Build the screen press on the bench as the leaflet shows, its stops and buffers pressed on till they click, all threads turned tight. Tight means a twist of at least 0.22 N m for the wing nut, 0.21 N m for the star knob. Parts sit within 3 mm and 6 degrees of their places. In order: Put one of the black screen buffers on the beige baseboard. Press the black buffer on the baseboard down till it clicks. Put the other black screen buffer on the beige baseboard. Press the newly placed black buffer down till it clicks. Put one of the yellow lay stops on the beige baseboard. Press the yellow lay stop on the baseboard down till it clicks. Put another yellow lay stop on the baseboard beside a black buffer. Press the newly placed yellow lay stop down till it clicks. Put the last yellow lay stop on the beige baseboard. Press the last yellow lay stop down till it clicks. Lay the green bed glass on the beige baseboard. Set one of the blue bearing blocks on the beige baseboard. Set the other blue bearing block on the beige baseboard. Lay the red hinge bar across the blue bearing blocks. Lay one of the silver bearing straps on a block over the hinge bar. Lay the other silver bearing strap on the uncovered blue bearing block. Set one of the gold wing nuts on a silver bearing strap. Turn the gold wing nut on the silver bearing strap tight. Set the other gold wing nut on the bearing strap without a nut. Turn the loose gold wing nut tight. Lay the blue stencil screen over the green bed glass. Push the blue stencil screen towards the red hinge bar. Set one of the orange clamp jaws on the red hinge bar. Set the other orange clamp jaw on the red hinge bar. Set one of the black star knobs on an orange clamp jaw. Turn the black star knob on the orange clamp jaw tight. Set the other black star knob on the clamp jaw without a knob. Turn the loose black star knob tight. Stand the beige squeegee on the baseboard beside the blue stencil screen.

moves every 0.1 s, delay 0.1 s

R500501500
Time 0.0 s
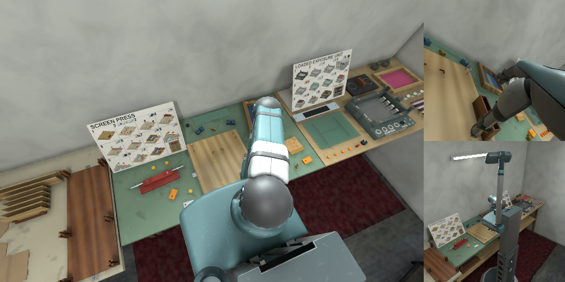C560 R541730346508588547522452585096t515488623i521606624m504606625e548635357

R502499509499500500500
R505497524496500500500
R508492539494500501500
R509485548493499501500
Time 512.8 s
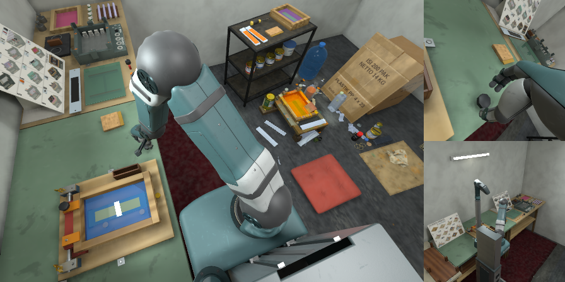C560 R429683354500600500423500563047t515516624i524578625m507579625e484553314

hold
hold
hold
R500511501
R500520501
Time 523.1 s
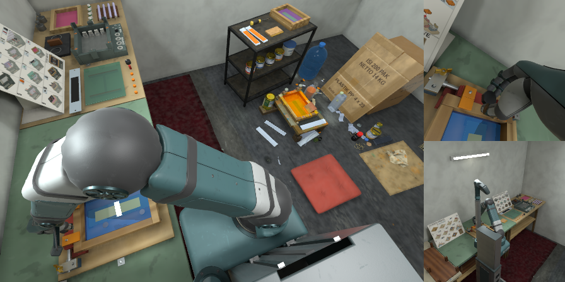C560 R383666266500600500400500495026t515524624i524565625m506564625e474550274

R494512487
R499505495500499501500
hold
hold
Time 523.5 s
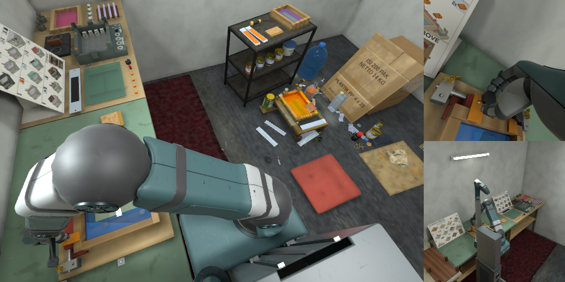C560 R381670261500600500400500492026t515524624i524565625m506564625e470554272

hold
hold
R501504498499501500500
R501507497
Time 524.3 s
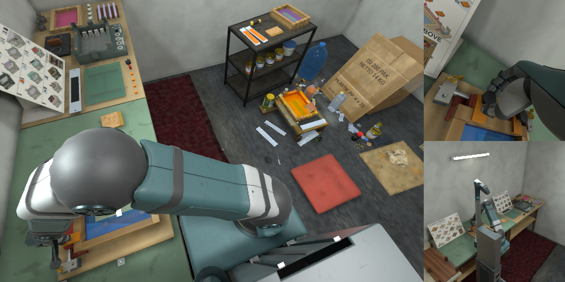C560 R381672260500600499400500493026t515524624i524565625m506564625e469555271

hold
R501499500
R501496500t500508498m500497499
R500496500
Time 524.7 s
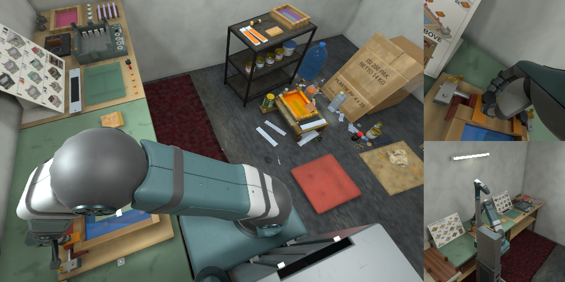C560 R381672260500600499400500493026t515524624i524565625m506564625e469555271

hold
hold
hold
R501502500500500502500
R502504501499501504500
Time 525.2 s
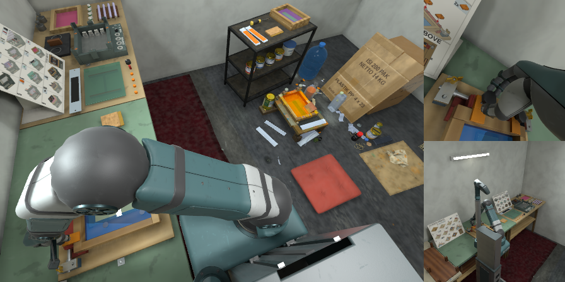C560 R381671260500600499400500493026t515524624i524566625m506565625e469555271

R502505501
R501506500
hold
R500503500
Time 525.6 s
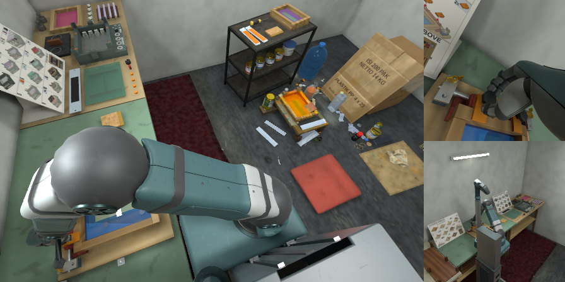C560 R381672260497600498400496494026t515524624i524566625m506565625e469555271

hold
hold
R500499500
R500495500
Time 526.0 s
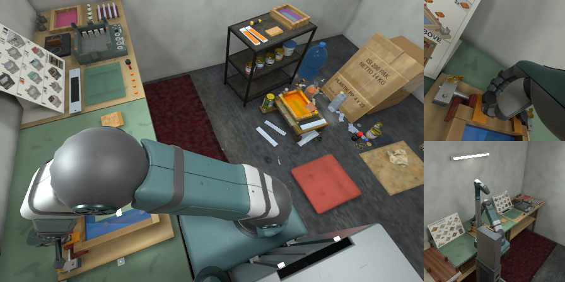C560 R381672260496600498400496494026t515525624i524566625m506565625e469555271

hold
hold
hold
R500501500
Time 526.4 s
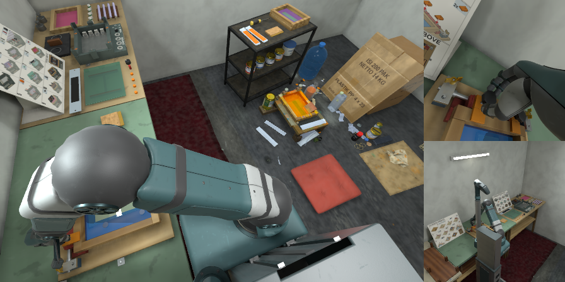C560 R381671260497600498400496494026t515525624i524566625m506565625e470554271

hold
R501502501500500502500
R501504501499500504500
R501506501499501504500
R501506500
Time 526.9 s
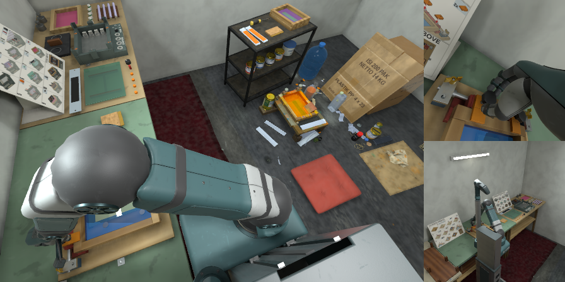C560 R381671260494600498400494494026t515525624i524566625m506565625e470554271

R500504500
hold
hold
R500499500
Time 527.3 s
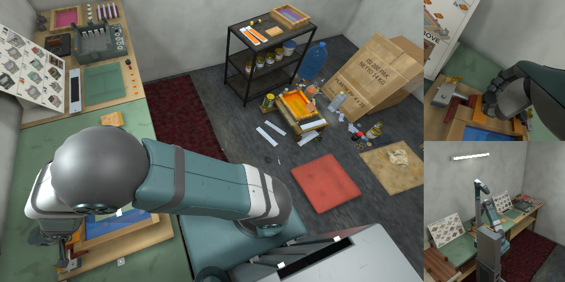C560 R381672260492600498400492495026t515525624i524566625m506565625e469555271

R500496500
R500496500
hold
hold
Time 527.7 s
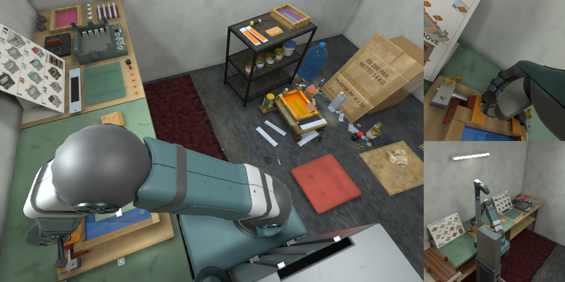C560 R381671260492600498400492495026t515525624i524566625m506565625e470554271

hold
R501503499500500501500
R501504498499500502500
R501506498499500502500
R500506499500500501500
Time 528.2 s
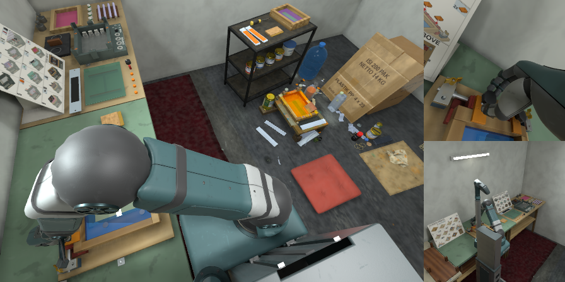C560 R382671260491600497401491495026t515525624i524566625m506565625e470554271

hold
hold
R500499501
R500496501i499497500m501495499
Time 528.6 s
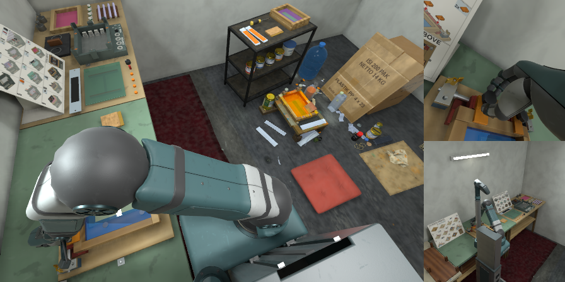C560 R381672260490599497401490495026t515525624i524566625m506565625e469555271

R500496500
hold
R500500500
hold
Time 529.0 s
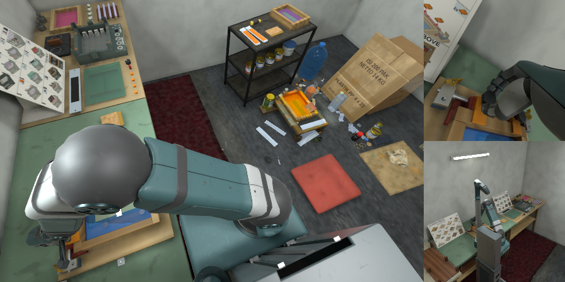C560 R382671260490599497401490495026t515525624i524566626m507565626e470554271

hold
R501502501500500499500
R502504501500501497500
R501505501
R501505500
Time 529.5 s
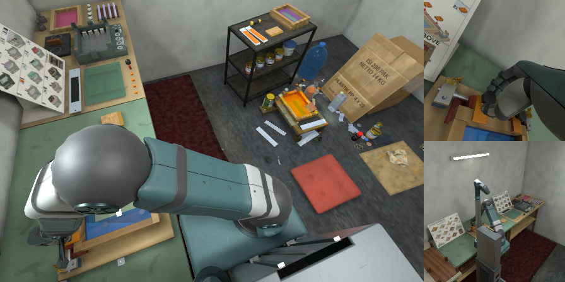C560 R382672260492600497400492495026t515525624i524566626m507565626e470554271

R501504500
hold
hold
hold
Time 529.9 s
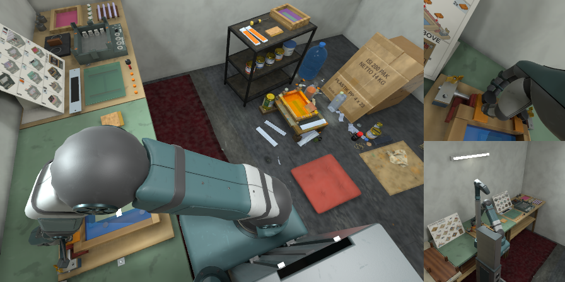C560 R382673260493600497400493496026t515525624i524566626m507565626e469555271

hold
Rt500506499m499494497
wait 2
R500501501494507500500t501510499i499495499m500492497
R501501502488514500500t501511498i499494498
R501501503485519500500t502512498i499494498m500491497
R501502503483520500500
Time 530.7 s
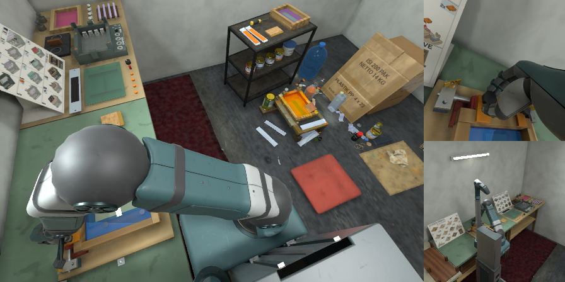C560 R382673260492599487401493509025t514525624i524566626m507565625e469555272

R501502503483520501500
R502502503483520503500
R503503502483519504500
R503503502483518505500
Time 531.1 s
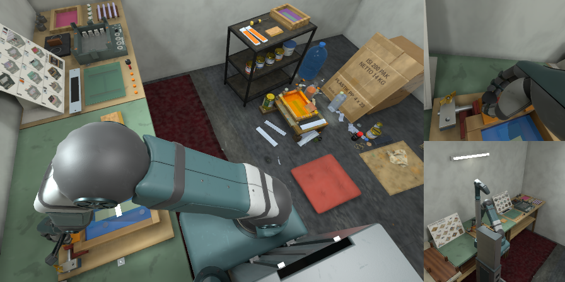C560 R382673261483593467408497538025t514525624i524565625m507565625e469555273

R503503501486514505500
R502503500489510504500t503513497
R501503500494506502500
R501502499
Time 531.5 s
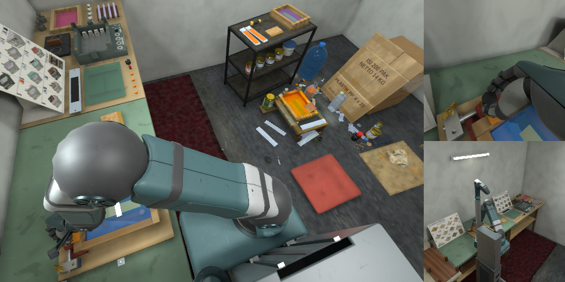C560 R382673261470584455416500554025t514525624i524565625m507565625e468555273

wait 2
Rt502507499i500497500m500496499
Rt499500500i500499500m500499500
Rt500498500i500502500m500502500
Rt500496500i500504500m500504500
R501502499500500500500t501494500i500508500m500509500
Rt501496500i500508500m500509500
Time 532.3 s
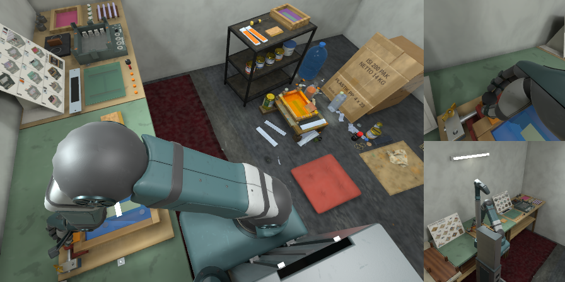C560 R382673261470584455417500555030t514522624i524567625m507567625e468556273

Rt501498500i500505500
Rt501500500m500502500
R500498500m500499500
R500494500
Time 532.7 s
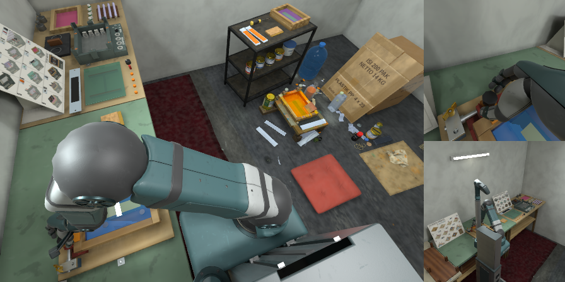C560 R383673261470584455417500555042t515518624i524575626m507576625e468556273

R500490500t500501500
R500489500
R500491500
hold
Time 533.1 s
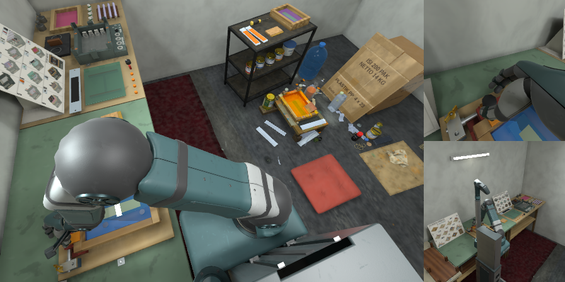C560 R382669261470584455417500555040t515519624i524575626m507574625e470553273

hold
hold
R499491499505495499500t500503500i500498500m500499500
R498481498511489497500t501507499i500496499m500497499
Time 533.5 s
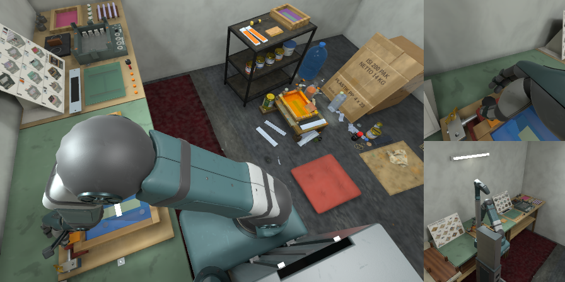C560 R382668261470584455417500555040t515519624i524575626m507574625e471553274

R497478496521479495500t500503500i500498500m500499500
R496482495529469493500t500506499i500496500m500497500
R495487494532463491500t500498501i500500501m500500501
R497491493532460491500t500498500
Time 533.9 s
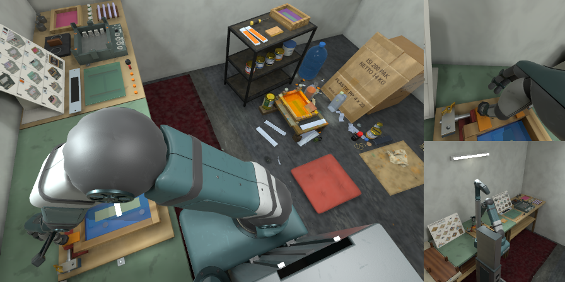C560 R382661260486595473404494529033t515524624i524572625m507572625e476548273

R499494493531459492500i500501500
R499496493529457492500t500498500
R500499493528456492500
R501501494526455492500
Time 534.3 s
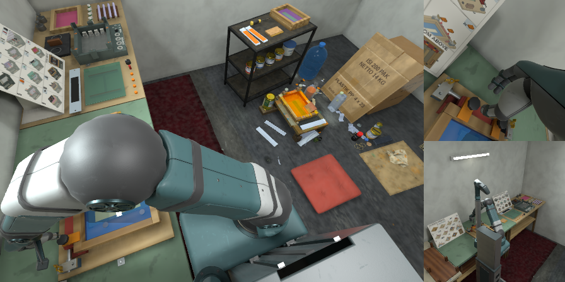C560 R381657260501599516405506470034t515522624i524571626m507572625e475549271

R503501495525455492500
R504502496523454493500
R504503497521453493500
R504504498520453492500
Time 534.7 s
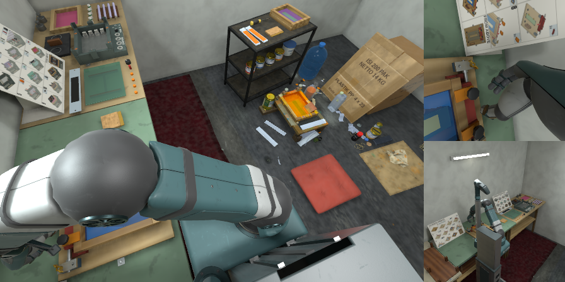C560 R382657259490587548443535426035t515522624i524571626m507572625e473551267

R505505500519452492500
R505506501517451492500
R505506503515451491500
R504506504514451491500
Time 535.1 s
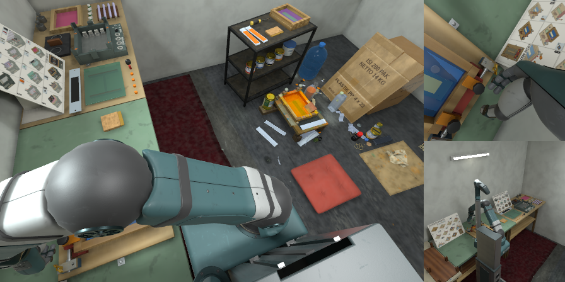C560 R383658259462575554504560420035t515522624i524571626m507572625e471553265

R504508506512450491500
R503509507510451490500
R502511507507453490500
R500514506505457491500
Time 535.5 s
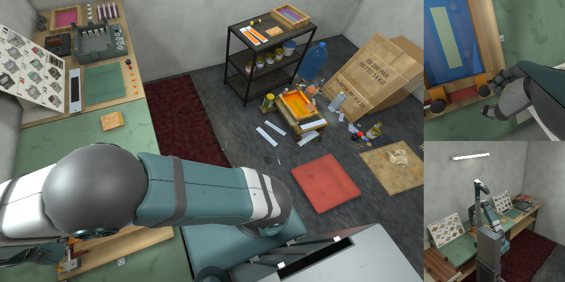C560 R384661260440574531560567456035t515522624i524571626m507572625e469556266

R500517505503468493500
R500517504501480495500
R500511502500490497500
hold
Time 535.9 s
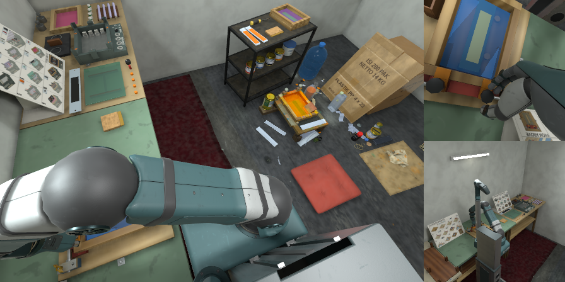C560 R384667261440580505579561493035t515522624i524571626m507572625e465560267

hold
hold
R500501500
R500503500
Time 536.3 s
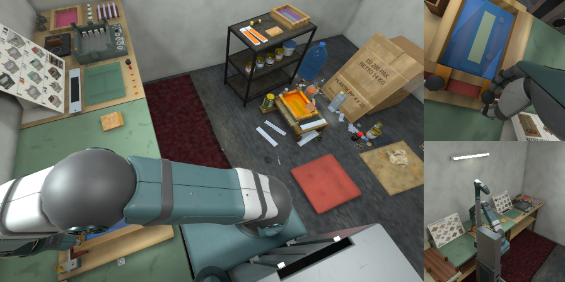C560 R384668261440580504580560495035t515522624i524571626m507572625e465560267

R500508499
R501513498
R500511499
hold
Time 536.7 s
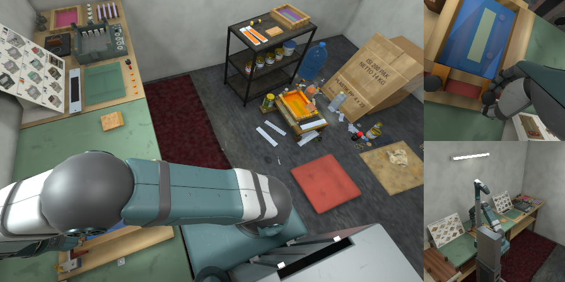C560 R384671260440580504580560495035t515522624i524571626m507572625e464562266

hold
R501501500
Rt500506500i500493500m500494500
R500503500t500502500i500498500m500499500
R500503500t500507499i499496499m500496499
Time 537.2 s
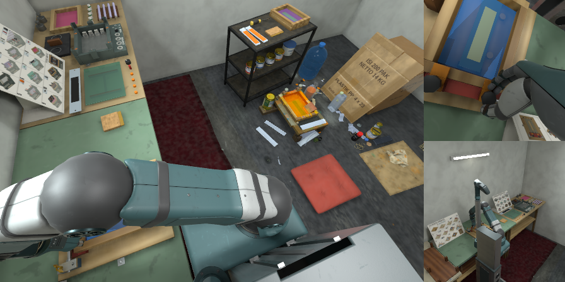C560 R384672260440580504580560495030t515524624i524568626m507570626e463562266

R500503500500501500500t500505500i500499500m500494500
R500502499500503500500t500504500m500495500
R500501498500511501500t500503500i500501500m499500500
R499500497500520501500i500498499m499498499
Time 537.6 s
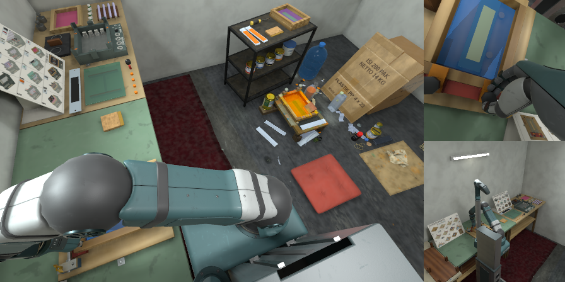C560 R384673260440580506580560492023t515529624i524567626m507566626e463563266

R498501495500535500500t500507498i499496499m499495498
R497501494500547500500t501512496i499493498m500492497
R495501494500553500500t501513496i499492498m500491497
R494501494500555500500
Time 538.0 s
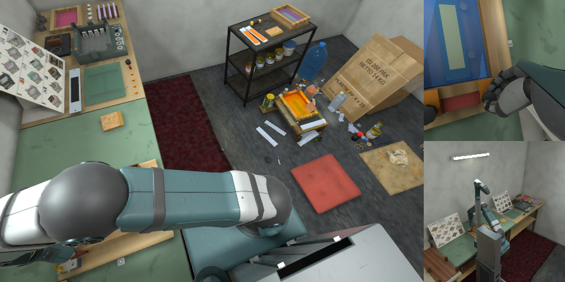C560 R383673259452580536564560452018t515533623i524566625m506566625e461565264

R493501496500556500500t501509497m500491497
R492501497500557500500t501510497
R491501499500558500500
R490501501500558500500
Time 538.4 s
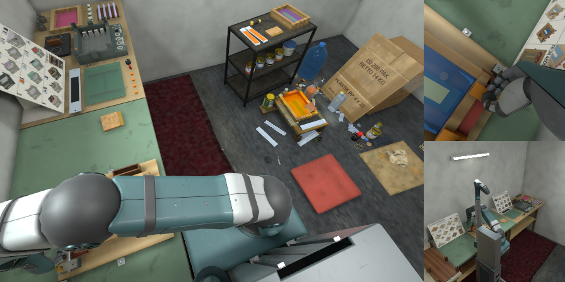C560 R382673258493580560510560421017t515533623i524565625m507565625e457572263

R491501503500559501500
R491501505500560501500
R493501507500560501500
R494501508500560501500
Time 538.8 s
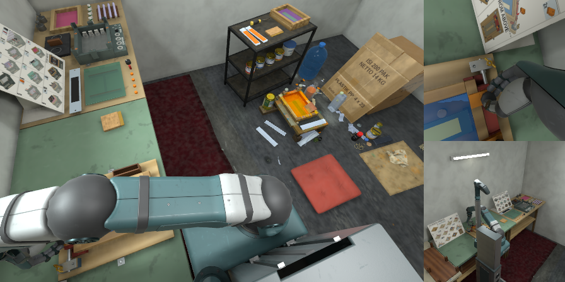C560 R381673259541580545447561441017t516533623i524565625m507565625e453579265

R496501509500560501500
R498501510500560500500
R500501510500560500500
R502501509500560501500
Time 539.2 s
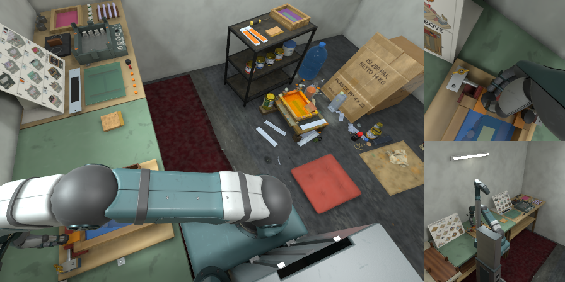C560 R380673260561579499421561502017t515533623i524564625m507565625e452580270

R504501508500559501500
R506501508500559501500
R507501506500558500500
R508501504500557500500t502509498i499495499m499493497
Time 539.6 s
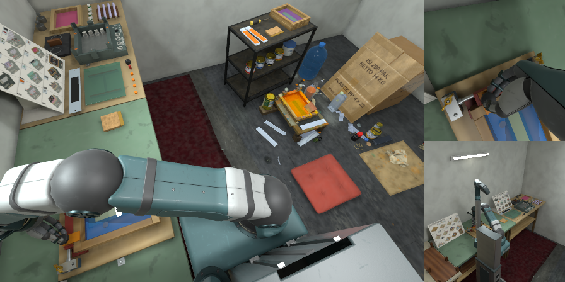C560 R381673262538580454449560562016t515533623i524564625m507565625e456573273

R508501502500556500500t502506498i499496499m499494497
R509501501500555500500t502504499i499497499m499495498
R509501499500554500500
R508501497500554500500t502501500i500499500m500497499
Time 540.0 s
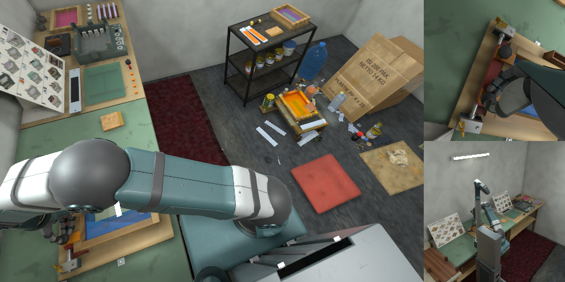C560 R382673263493580440509560579017t515533623i524564625m506565625e460566273

R507501495500553500500
R506501494500553500500
R504501493500552499500t501502500
R503501493500549499500t501504499i499496499m500495498
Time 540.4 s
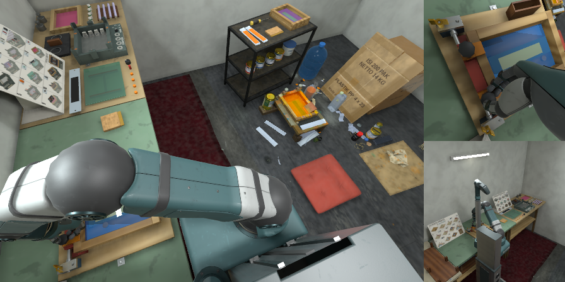C560 R383673262453579461561561551018t516532623i524565625m506565625e463562271

R501501495500532500500t501505499
Rm500494498
hold
hold
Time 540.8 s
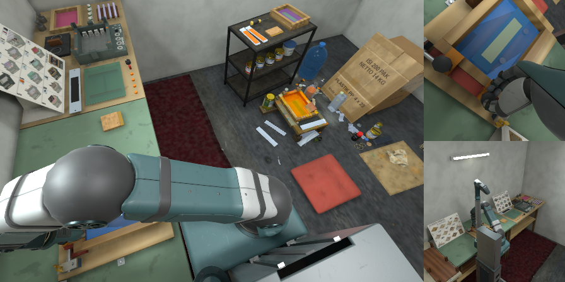C560 R384673261442579481576561525017t516533623i524564625m506565625e464561268

R500498501500495499500t500502499i500498499m500497499
R500496502500487499500t500501500i500501500m500501500
R498496505500471500500t500497500i500502500m500503500
R496498506500456500500t500494500i500505500m500505500
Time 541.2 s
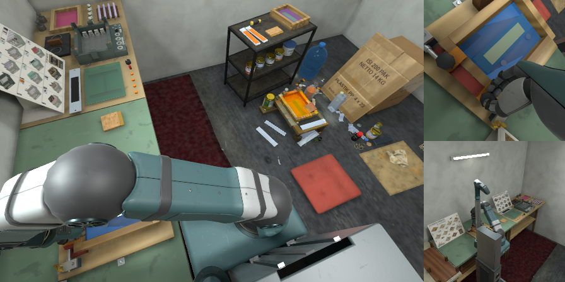C560 R384672261446580474572560534016t516534623i524565625m506565625e464561269

R494500507500448500500t500491501i500506500m500507500
R492501506500446500500t500492501m500505500
R492501503500446500500
R492501502500445500500t500496500
